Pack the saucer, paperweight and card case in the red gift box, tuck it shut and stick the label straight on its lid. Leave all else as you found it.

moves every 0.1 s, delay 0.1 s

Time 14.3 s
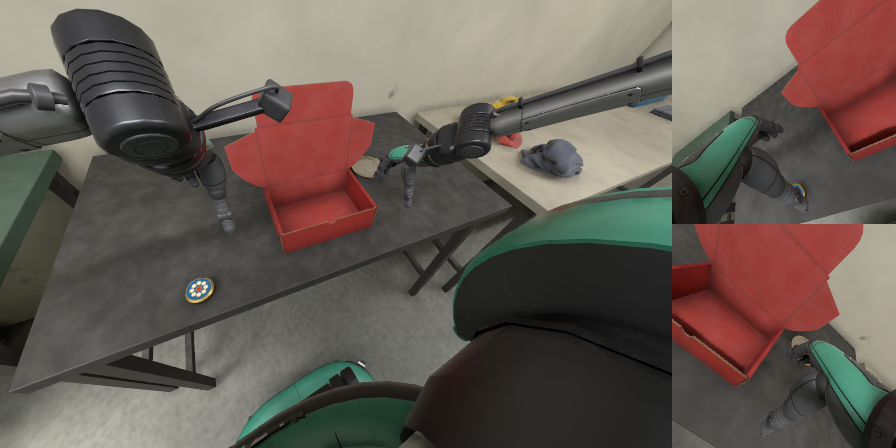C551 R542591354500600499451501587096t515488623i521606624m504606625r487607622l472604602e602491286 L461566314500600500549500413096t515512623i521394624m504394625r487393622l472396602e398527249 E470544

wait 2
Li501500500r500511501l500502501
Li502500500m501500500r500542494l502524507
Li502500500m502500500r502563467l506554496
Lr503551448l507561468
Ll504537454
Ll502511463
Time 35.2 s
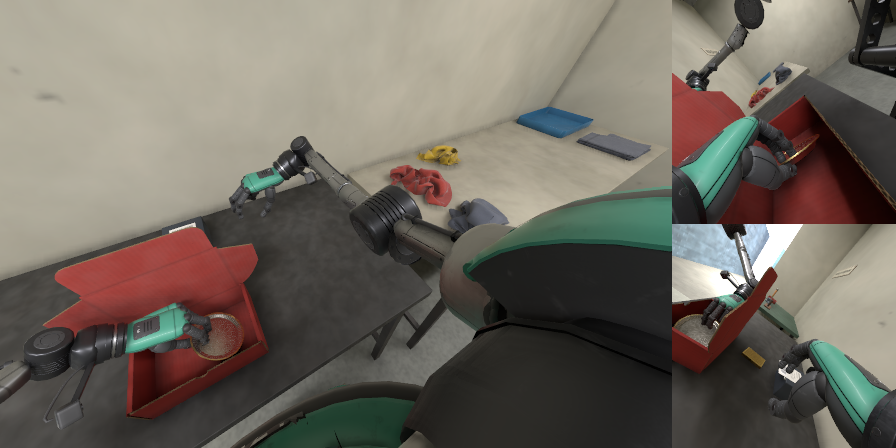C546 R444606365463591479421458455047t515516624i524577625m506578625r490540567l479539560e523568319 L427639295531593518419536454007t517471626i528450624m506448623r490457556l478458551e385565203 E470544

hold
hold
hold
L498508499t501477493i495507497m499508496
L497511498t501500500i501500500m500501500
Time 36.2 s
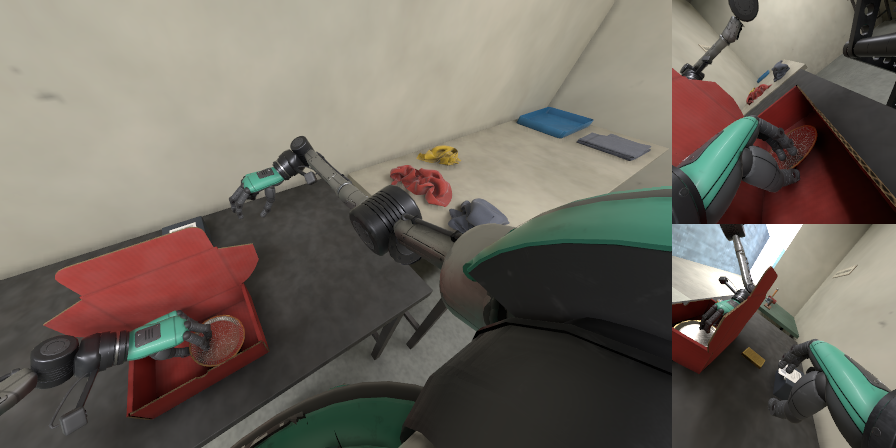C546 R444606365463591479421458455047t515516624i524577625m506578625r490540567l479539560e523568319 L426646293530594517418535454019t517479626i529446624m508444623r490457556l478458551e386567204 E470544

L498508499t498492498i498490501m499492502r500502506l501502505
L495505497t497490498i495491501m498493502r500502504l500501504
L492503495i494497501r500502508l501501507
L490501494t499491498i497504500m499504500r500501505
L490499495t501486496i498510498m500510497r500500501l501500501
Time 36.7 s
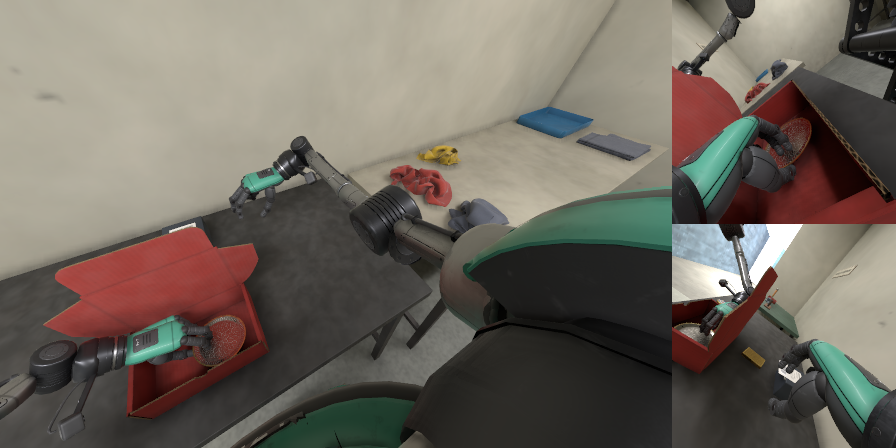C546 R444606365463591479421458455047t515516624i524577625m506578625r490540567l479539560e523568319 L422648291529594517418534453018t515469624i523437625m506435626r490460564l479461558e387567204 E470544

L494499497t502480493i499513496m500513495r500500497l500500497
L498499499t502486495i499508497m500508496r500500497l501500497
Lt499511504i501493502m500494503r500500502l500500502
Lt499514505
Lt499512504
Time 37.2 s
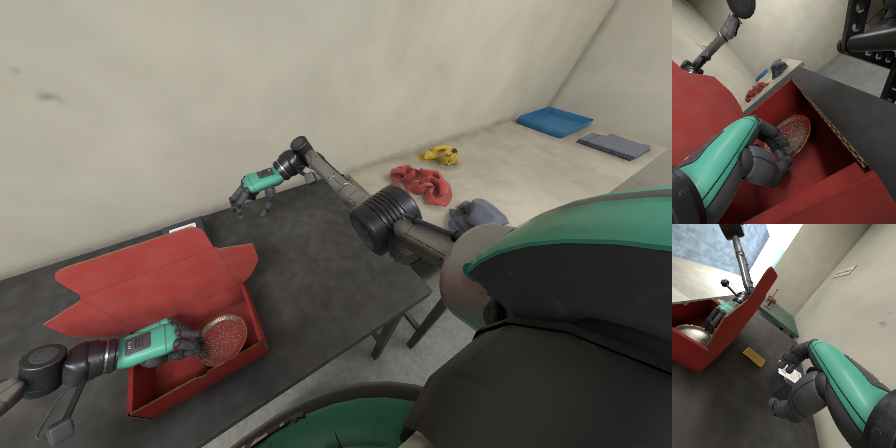C546 R444606365463591479421458455047t515516624i524577625m506578625r490540567l479539560e523568319 L421648290529594517418534453009t515464623i523440625m506440625r490460564l479460558e386567203 E470544

Lr500500502l500500501
E507501
E526503
E556506
E589510
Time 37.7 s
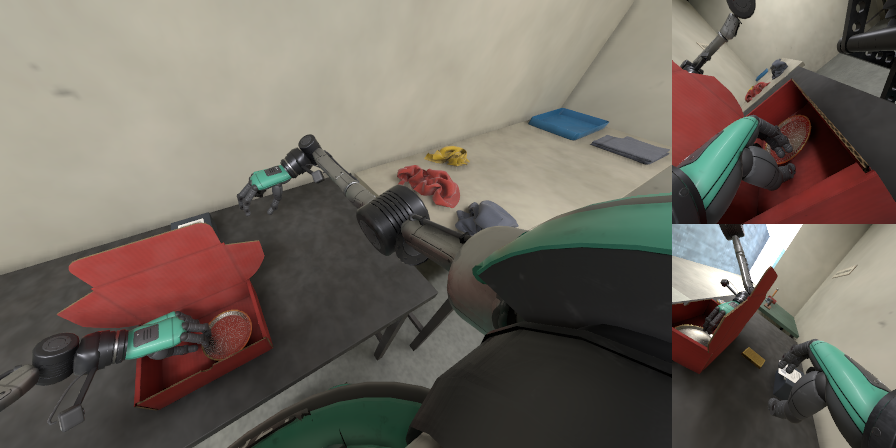C547 R463606371461591484416458466047t515516624i524577625m506578625r490540567l479539560e536568315 L430648301531594513413534465016t515468624i523438625m506438626r490460566l479461559e384567219 E478545

E618514
E639516
E649517
E649517
E637516
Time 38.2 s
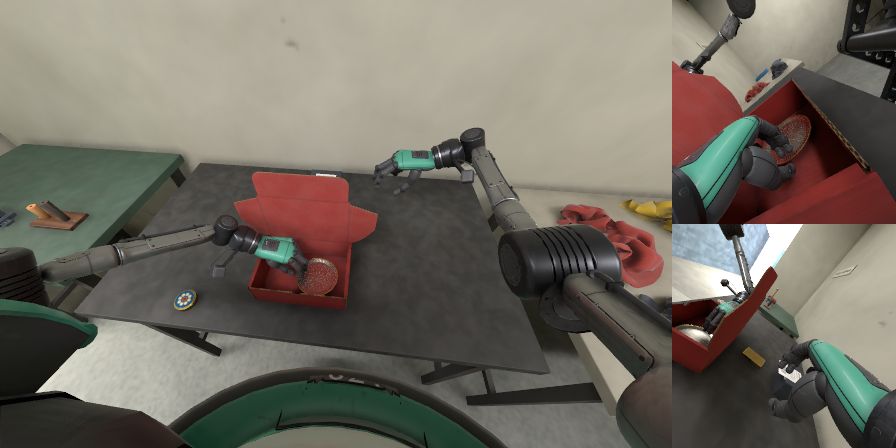C551 R559605365460591512413458526047t515516624i524577625m506578625r490540567l479539560e581567276 L490646331532594490410534527016t515468624i523438625m506438626r490460566l479461559e402565296 E516549

E616513
E586510
E551506
hold
hold
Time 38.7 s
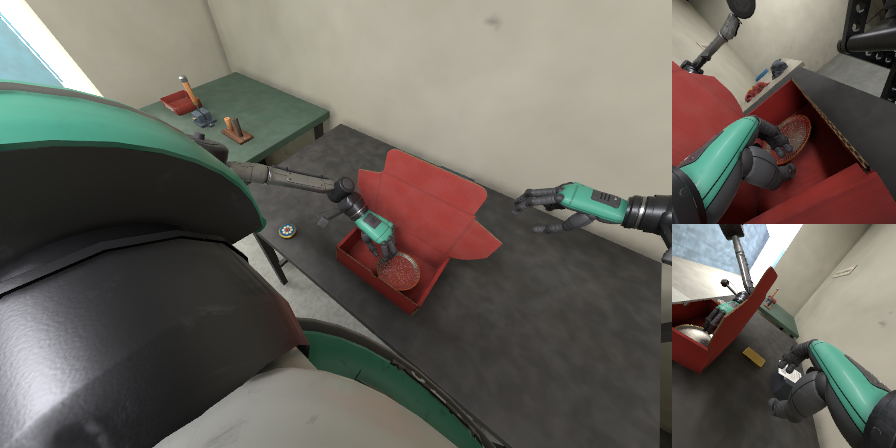C554 R611604327469591528433458561047t515516624i524577625m506578625r490540567l479539560e593566238 L534645327525594477431534564016t515468624i523438625m506438626r490460566l479461559e440564333 E542552

hold
hold
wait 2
L499483500t500503500i500497500m500498500
L499467500t500508500i500492500m500492500
L499460500t500513500i500487500m500487499
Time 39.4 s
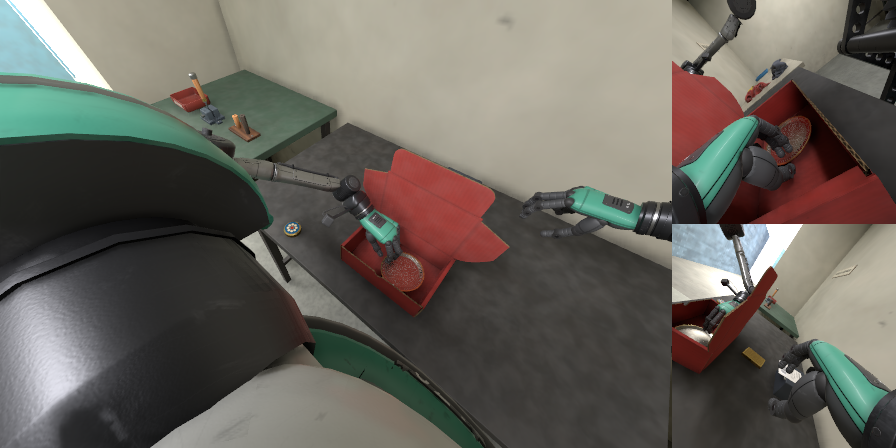C554 R612604326469591529434458562047t515516624i524577625m506578625r490540567l479539560e593566237 L534640327525594477431534564018t515470624i523436625m506436626r490460566l479461559e438561334 E543553

L499461500t500517500i500484500m500484500
L497462501499499500500t500518500i500483500m500483500e488479503
L493464503500498500500t500518500i500483500m500483500
L477477508501496502500
L460490514502493503500
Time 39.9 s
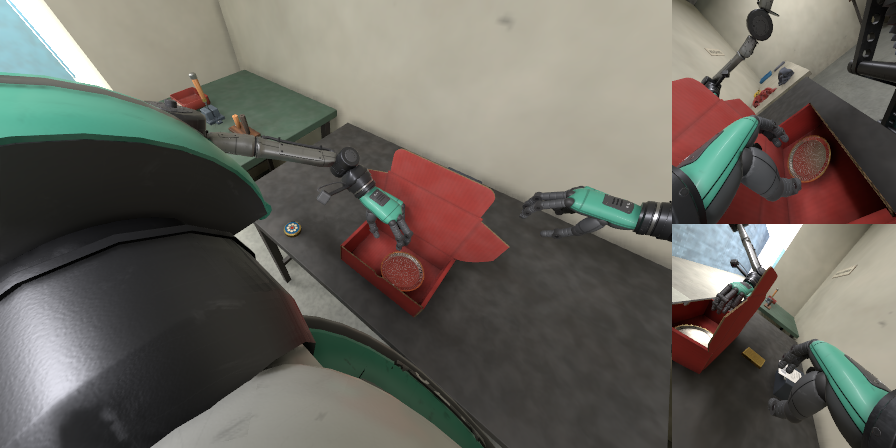C554 R612604326469591529434458562047t515516624i524577625m506578625r490540567l479539560e593566237 L532620328525594479430533563068t515495625i524411625m506412625r490460566l479461559e429550334 E543553

L451499518502492504500i500498500
L450502518503492505500
L452504518503492505500
L453505518503492505500
L453507518503492506500
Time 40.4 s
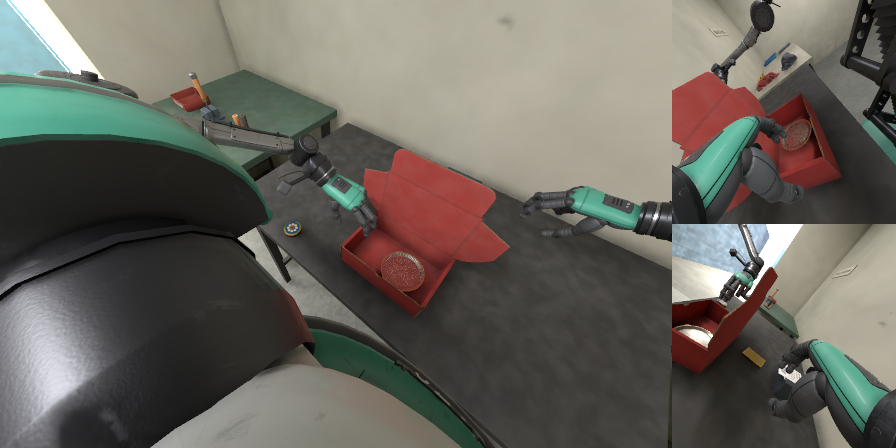C554 R612604326469591529434458562047t515516624i524577625m506578625r490540567l479539560e593566237 L506621338520597487418524553076t515499624i524408625m506408625r490460566l479461559e413537325 E543553

L452509517503493507500
L452511517503493507500
L453512518504493507500
L455513517504493508500
L456514517503493508500
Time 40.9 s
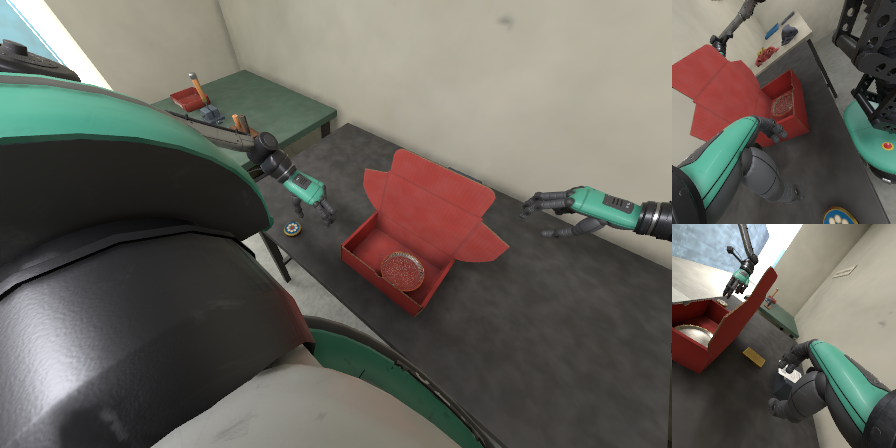C554 R612604326469591529434458562047t515516624i524577625m506578625r490540567l479539560e593566237 L480627348509599496410510542076t515499624i524408625m506408625r490460566l479461559e407528319 E543553

L463513514503495507500
L472510510503496506500
L484505506
hold
hold
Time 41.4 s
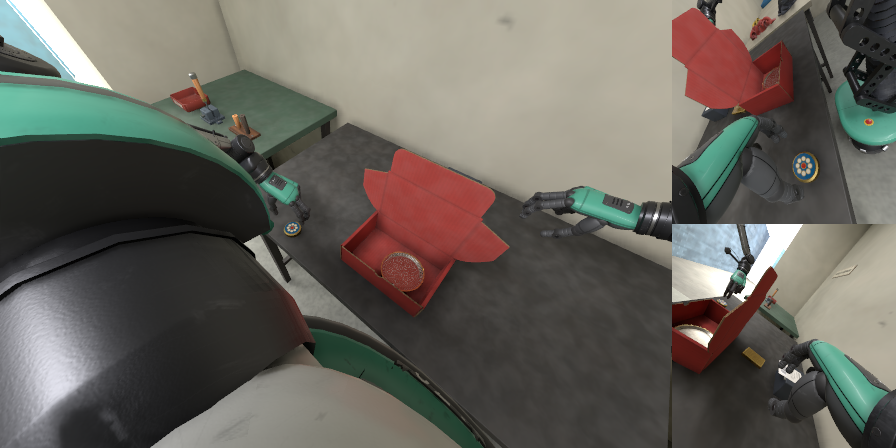C554 R612604326469591529434458562047t515516624i524577625m506578625r490540567l479539560e593566237 L464632354500600500406500535076t515499624i524408625m506408625r490460566l479461559e406526318 E543553

hold
hold
hold
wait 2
L501514499
L500527499
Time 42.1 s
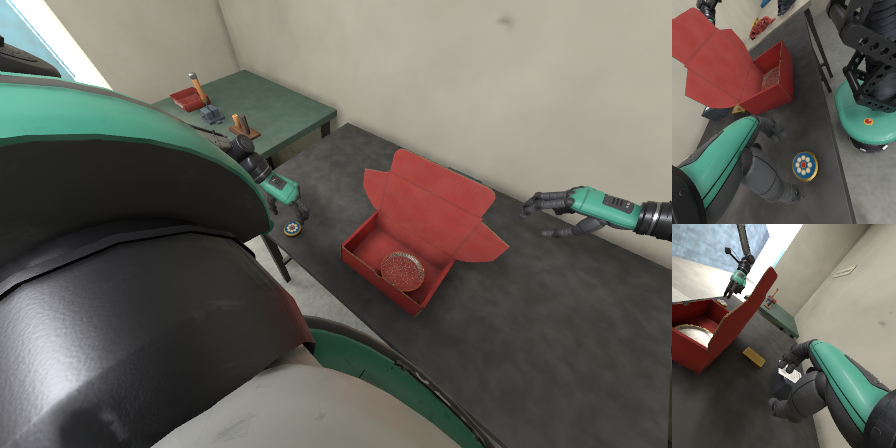C554 R612604326469591529434458562047t515516624i524577625m506578625r490540567l479539560e593566237 L465634354500600500406500535076t515499624i524408625m506408625r490460566l479461559e406528319 E543553

L499529500
L499525500
L500520500
L500515500
L500508500
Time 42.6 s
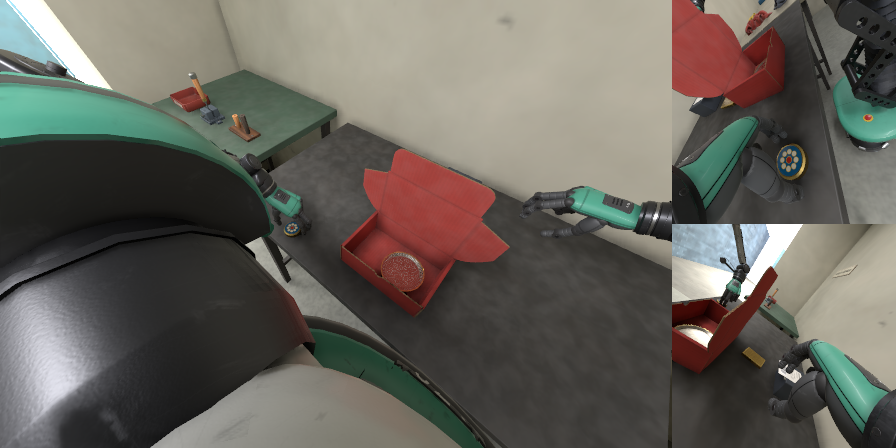C554 R612604326469591529434458562047t515516624i524577625m506578625r490540567l479539560e593566237 L465647354500600500406500535076t515499624i524408625m506408625r490460566l479461559e410535323 E543553

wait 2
Lt500498500i500503500m500503500
Lt500492500i500508500m500508500
Lt500488500i500512500m500512500
Lt500489500i500512500m500512500
Lt500490500i500512500m500512500
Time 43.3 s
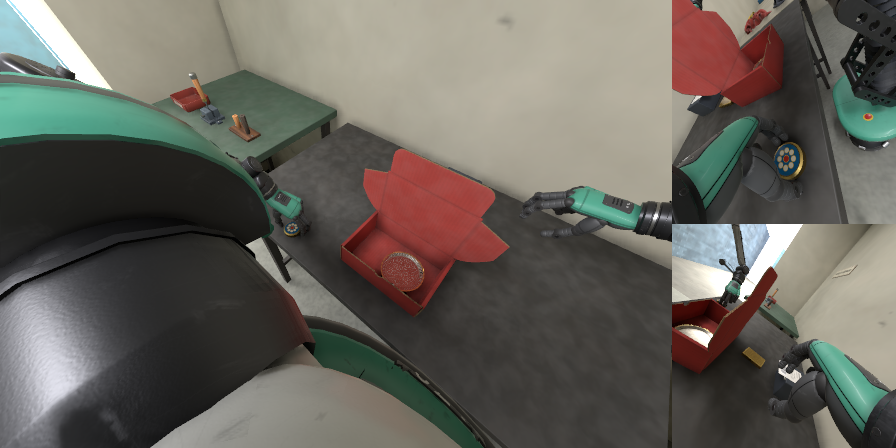C554 R612604326469591529434458562047t515516624i524577625m506578625r490540567l479539560e593566237 L465648354500600500406500535057t515490625i524418625m506418625r490460566l479461559e410536323 E543553

Lt500501500i500505500m500505500
Lt500497500i500501500m500501500
Lt501487498i499503499m500503498r500500498l500500498
Lt502478497i499507499m500507498r500500497
Lt502478497i499509499m500509498l501500497
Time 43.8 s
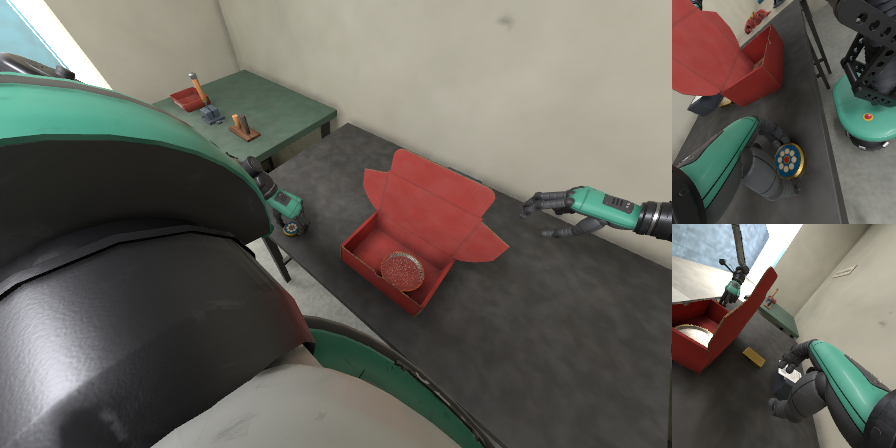C554 R612604326469591529434458562047t515516624i524577625m506578625r490540567l479539560e593566237 L465648354500600500406500535051t515487624i523422625m506422625r490460565l478460558e410536323 E543553

L500498499t501478496i499513498m500512497r500500497
L500490499r500500497l501499498
L500481500t501478496m500512497l500500498
L501475500r500500497l500500498
L501475499
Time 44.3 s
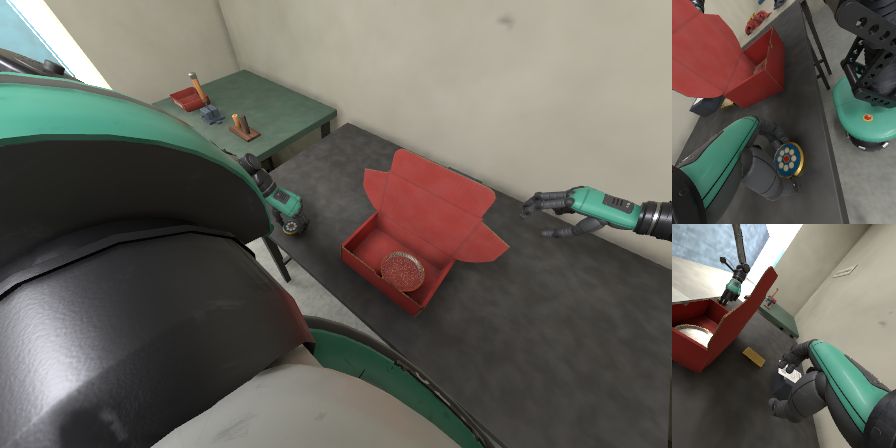C554 R612604326469591529434458562047t515516624i524577625m506578625r490540567l479539560e593566237 L464643354500600500406500535049t515486624i524422625m506422625r490460561l479460555e408532321 E543553

L500484499r500499497l500499498
hold
hold
Lr499499498l500499498
hold
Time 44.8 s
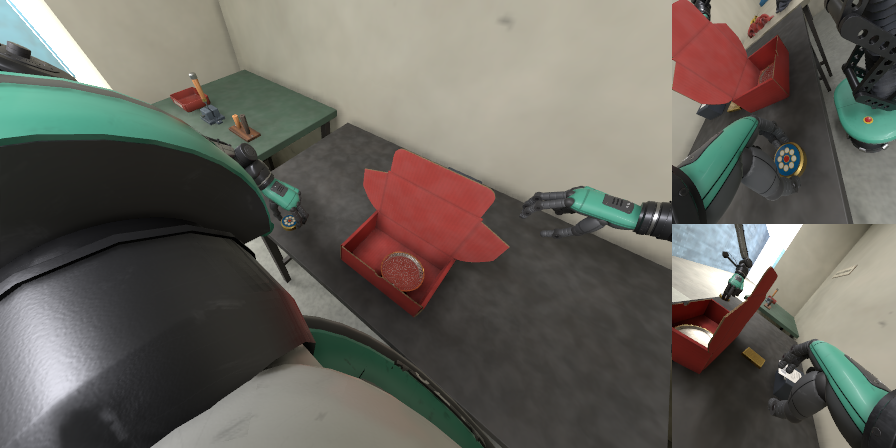C554 R612604326469591529434458562047t515516624i524577625m506578625r490540567l479539560e593566237 L464638354500600500406500535049t515486624i524422625m506423625r491459558l479459552e407529320 E543553

B499505495
Lr500498499 B496514485
L499499501 B494524475
B492532467
B490537461
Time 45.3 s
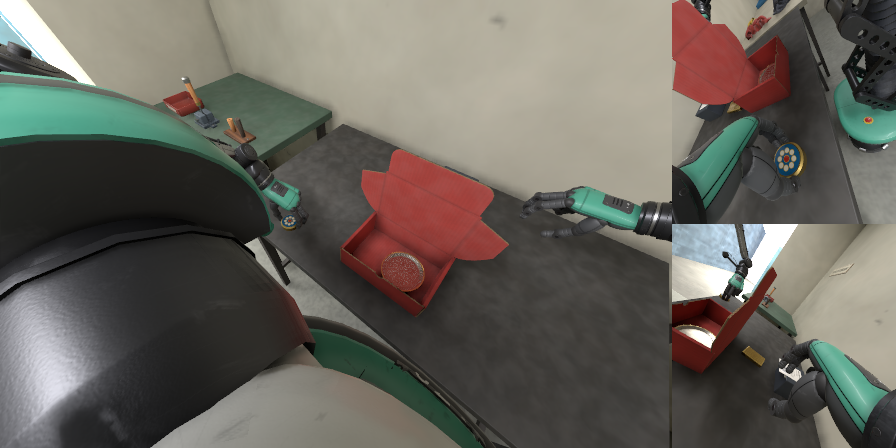C554 R612604326469590529434457562047t515516624i524577625m506578625r490540567l479539560e590566237 L464637354499600500406499535049t515486624i524422625m506423625r490457556l478458551e405530323 E543553

R498499501 B490540458
B490541458
B491538460
B492533464
B494526472
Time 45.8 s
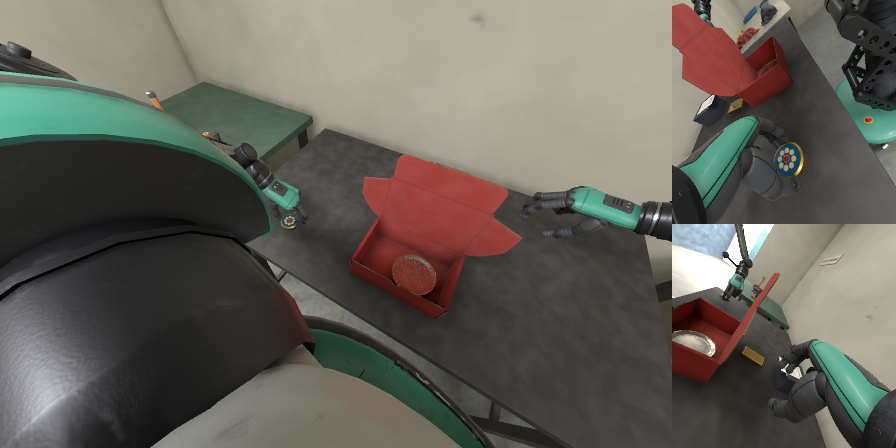C554 R613604326469591529433458562047t515516624i524577625m506578625r490540567l479539560e592566237 L465638354500600500406500535049t515486624i524422625m506423625r490457556l478458551e407529321 E543553

B495517482
B498507492
hold
hold
hold
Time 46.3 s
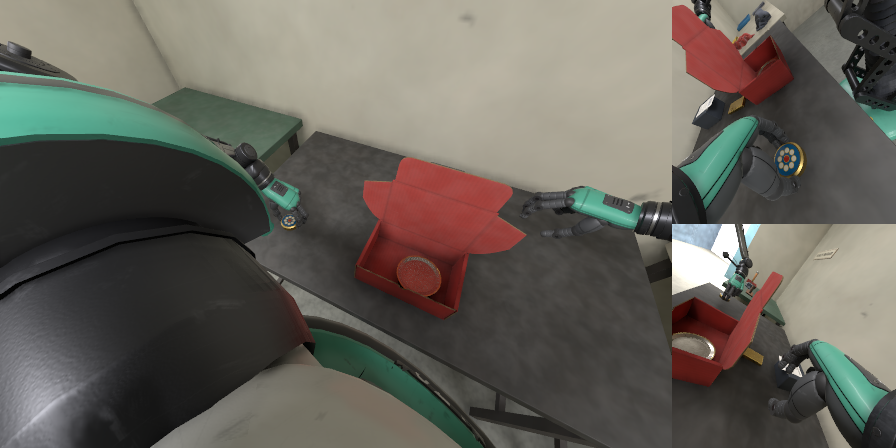C554 R612604326469591529434458562047t515516624i524577625m506578625r490540567l479539560e593566237 L465638354500600500406500535049t515486624i524422625m506423625r490457556l478458551e407530320 E543553

hold
hold
L518490490501496501500
L538481479501491502500
L547477475501489502500
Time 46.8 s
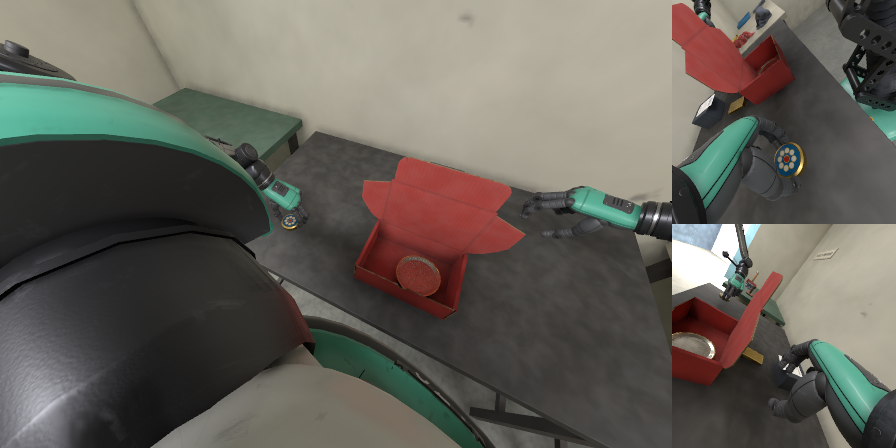C554 R612604326469591529433458562047t515516624i524577625m506578625r490540567l479539560e593566237 L470635351499600501405499531049t515487624i524422625m506423625r490457556l478458551e407527318 E543553

L547478475501489502500
L547480476500489501500
L547483477499488500500
L547485478499487499500
L548486477499487499500
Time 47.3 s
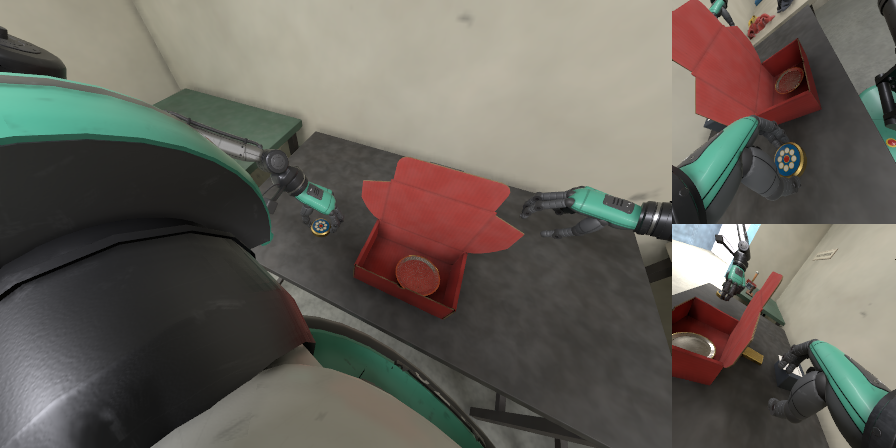C554 R612604326469591529434458562047t515516624i524577625m506578625r490540567l479539560e593566237 L495625338495600501401495510049t515487624i524422625m506423625r490457556l478458551e409528321 E543553

L549488478499486498500
L549491480499486498500
L549494481500485498500
L548498483501485498500
L543501487501486498500e530541511
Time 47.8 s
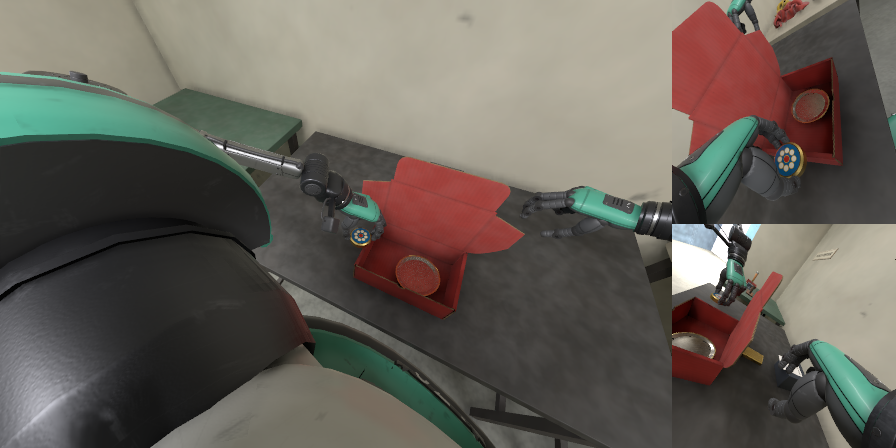C554 R612604326469591529434458562047t515516624i524577625m506578625r490540567l479539560e593566237 L521621327498600499401498484049t515487624i524422625m506423625r490457556l478458551e419548328 E543553

L534503490502489498500
L519502495502494499500
L505500498t500477496
hold
L499499500500500499500
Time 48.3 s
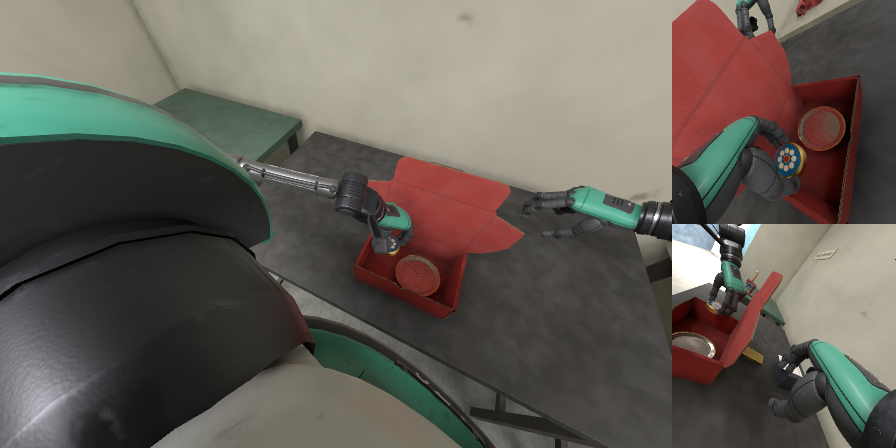C554 R612604326469591529434458562047t515516624i524577625m506578625r490540567l479539560e593566237 L533622323500600500404500471049t515487624i524422625m506423625r490457556l478458551e426557330 E543553

hold
hold
L499515500
L498531501
L497538500
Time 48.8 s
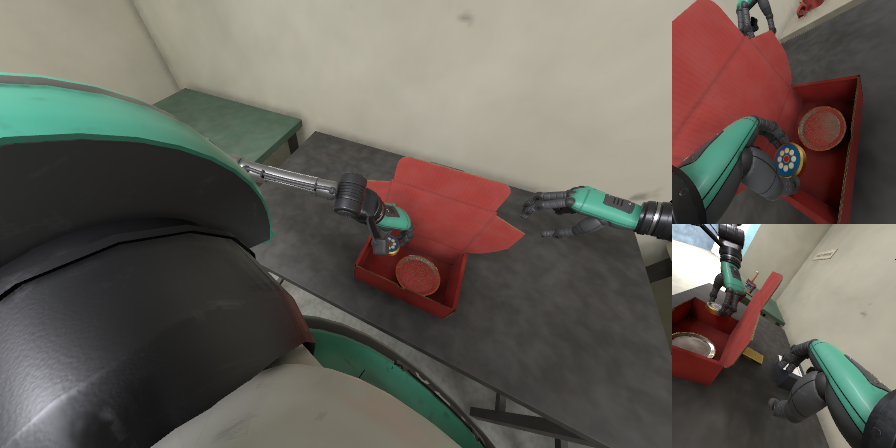C554 R612604326469591529434458562047t515516624i524577625m506578625r490540567l479539560e593566237 L533627324501600500404501471049t514487624i524422625m506423625r490457556l478458551e427560329 E543553

L498536500
L499529500
L499522500
L500517500
L500513500
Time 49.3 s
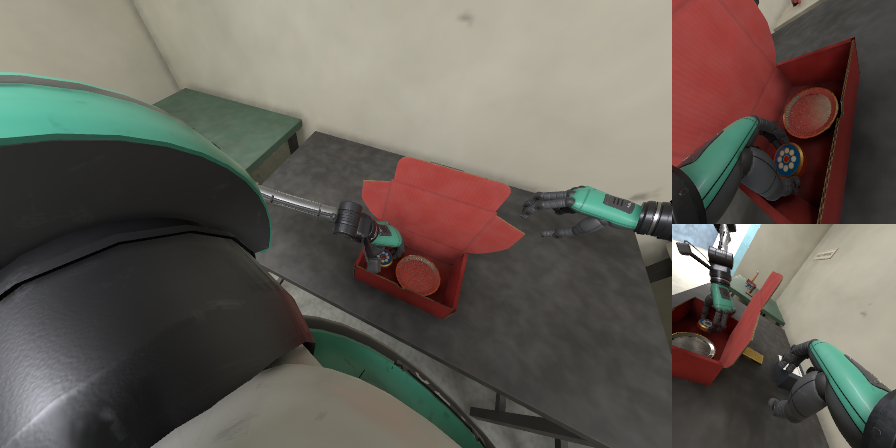C554 R612604326469591529434458562047t515516624i524577625m506578625r490540567l479539560e593566237 L532644324501600500404501471049t514487624i524422625m506423625r490457556l478458551e429566327 E543553

L500506500
hold
hold
L500501499t502483498i499509499m500509498
Lt500494500i500503500m500503500
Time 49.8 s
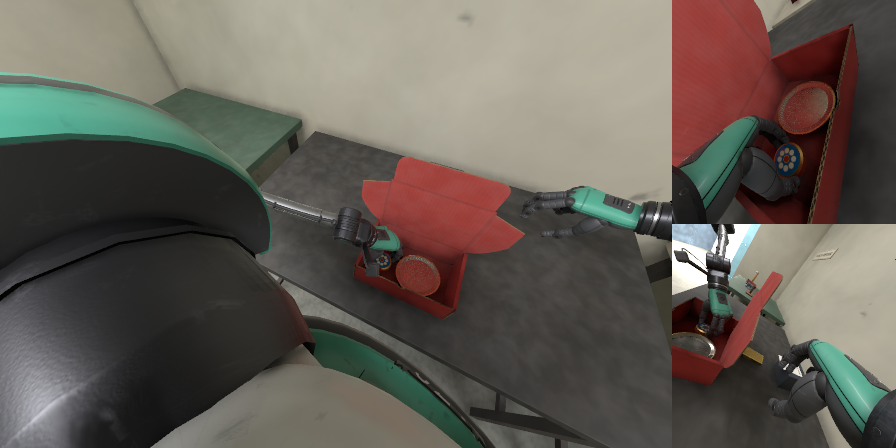C554 R612604326469591529434458562047t515516624i524577625m506578625r490540567l479539560e593566237 L533646324501600500404501471049t514487624i524422625m506423625r490457556l478458551e429567326 E543553

Lt500501500i500499500m500499500
L499501500t500501500i500499500m500499500
Lt500501500i500498500m500498500
Lt500502500i500498500m500498500
Lt500505500i500494500m500494500r500501501l500501501
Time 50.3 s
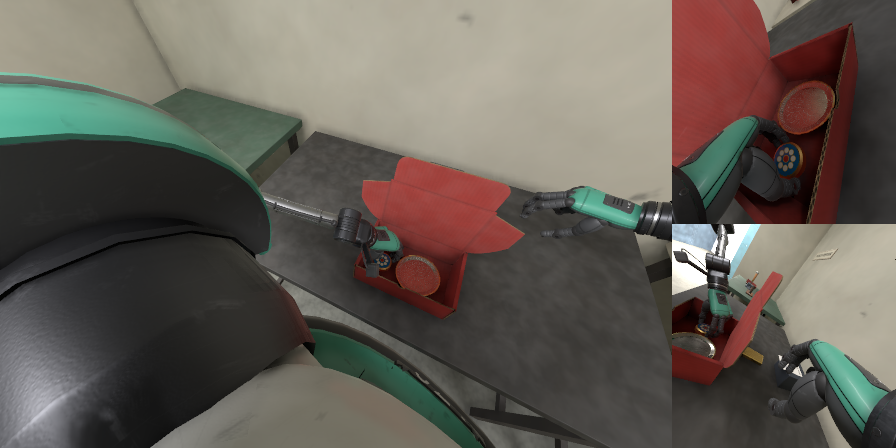C554 R612604326469591529434458562047t515516624i524577625m506578625r490540567l479539560e593566237 L532647324501600500404501471055t514489624i524420626m506420626r490457556l478458551e429568326 E543553

Lt501509500i500490500m500490500r500501502
Lt501507500r500502506l500501504
Lr500501504
Li500498500m500498500r500501507l501501506
L500498500t500502500i500498500m500497500r500501505
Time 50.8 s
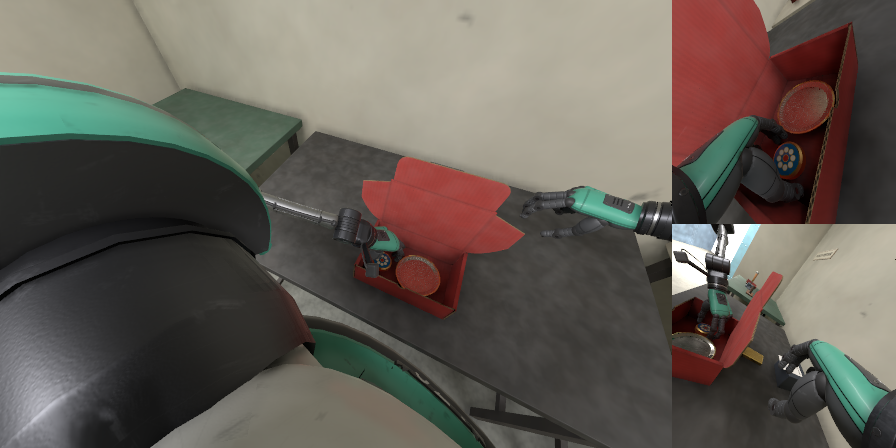C554 R612604326469591529434458562047t515516624i524577625m506578625r490540567l479539560e593566237 L532647324501600500404501471073t515497624i524410626m506410626r490459562l478460555e429568326 E543553

L500496500i500498500r500501504l501501504
L501485499
L501470499r500500501
L500462500
L499460500
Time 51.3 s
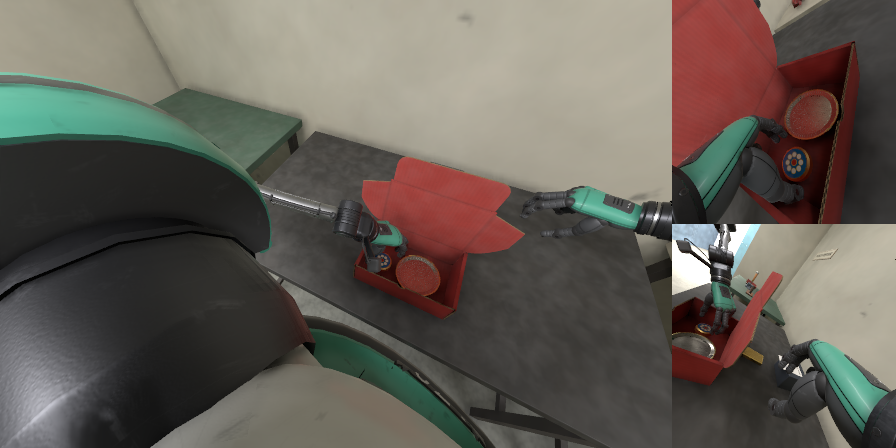C554 R612604326469591529434458562047t515516624i524577625m506578625r490540567l479539560e593566237 L533636324501600501404501471076t515499624i524408626m506408626r490460566l479461559e427563328 E543553

L493461501499501501500
L484465504499503501500
L472475509498505501500
L461485512497507502500
L457490517497509502500
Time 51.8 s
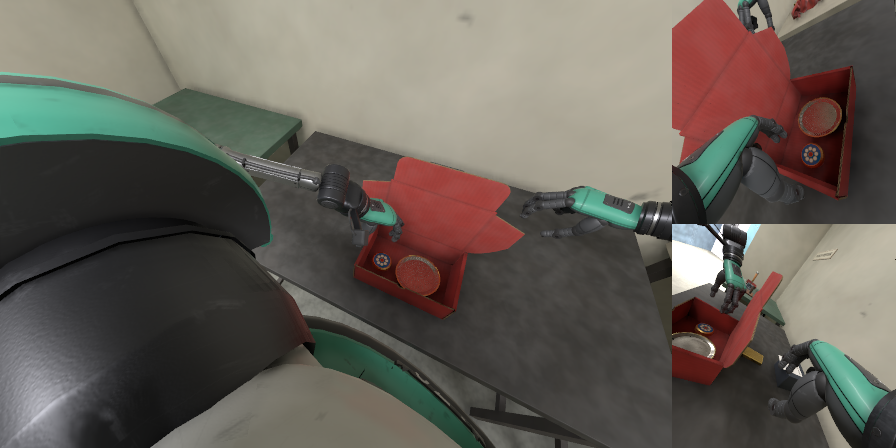C554 R612604326469591529434458562047t515516624i524577625m506578625r490540567l479539560e593566237 L521620327499600498402498478077t515499624i524408626m506407626r490460566l479461559e417544327 E543553

L457493521497510502500
L459495526497510502500
L461495529497510502500
L465495533497510502500
L469495537498511502500
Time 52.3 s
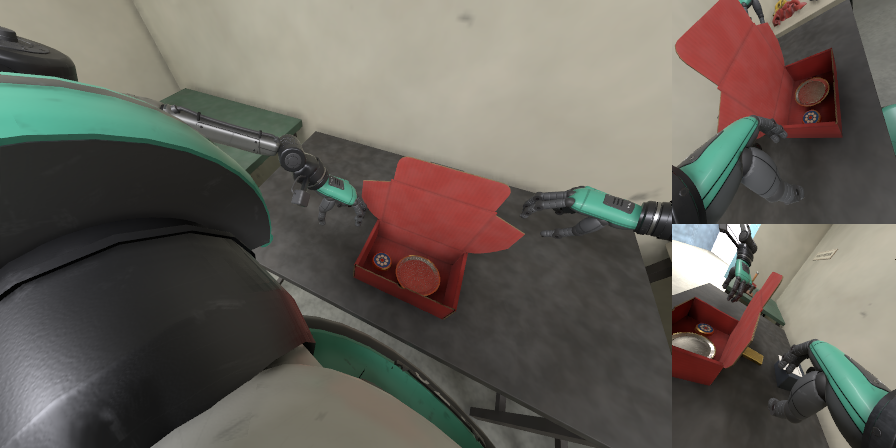C554 R612604326469591529434458562047t515516624i524577625m506578625r490540567l479539560e593566237 L499617342494600494400494497077t515499624i524408626m506407626r490460566l479461559e408526321 E543553

L477495540499513501500
L486496543500514501500
L500498544501515500500
L512500543503516500500
L525503537504515499500
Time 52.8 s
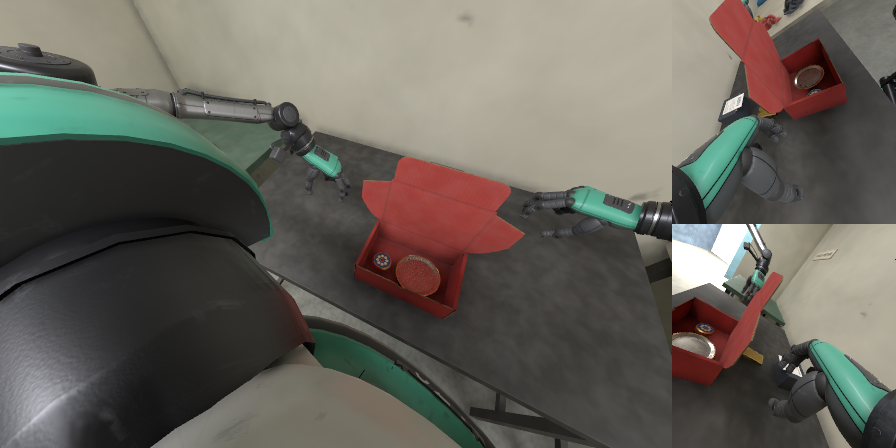C554 R612604326469591529434458562047t515516624i524577625m506578625r490540567l479539560e593566237 L495616365493600497403494523077t515499624i524408626m506407626r490460566l479461559e414537326 E543553

L535506529504514498500e536536521
L542508519503513498500
L546508511503511498500
L546511503502509498500
L546512499502508498500
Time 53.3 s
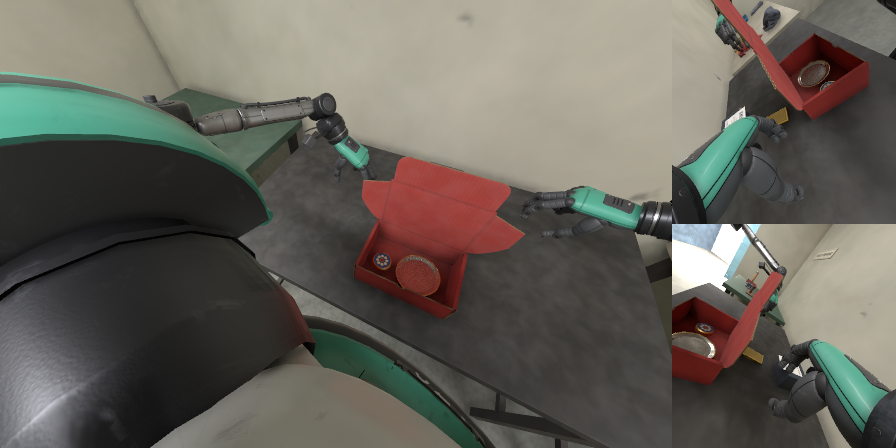C554 R612604326469591529434458562047t515516624i524577625m506578625r490540567l479539560e593566237 L517620375497600502410496544077t515499624i524408626m506407626r490460566l479461559e435554335 E543553

L546512495501508498500
L546512492500507499500
L545513490500506499500
L544513490500505499500e540508501
L536510490499504499500
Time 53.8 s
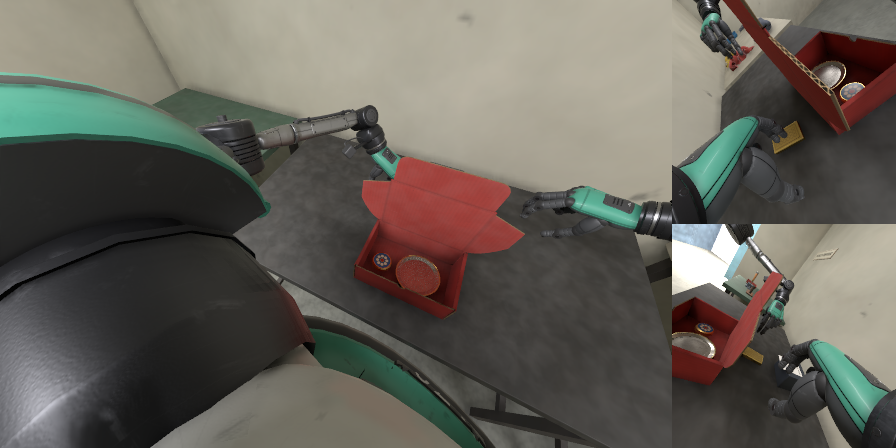C554 R612604326469591529434458562047t515516624i524577625m506578625r490540567l479539560e593566237 L542627370499600502417498555077t515499624i524408626m506407626r490460566l479461559e458562337 E543553

L528508491499503499500
L530509490499503499500
L536511488499504499500
L528508490
L512503496500501500500
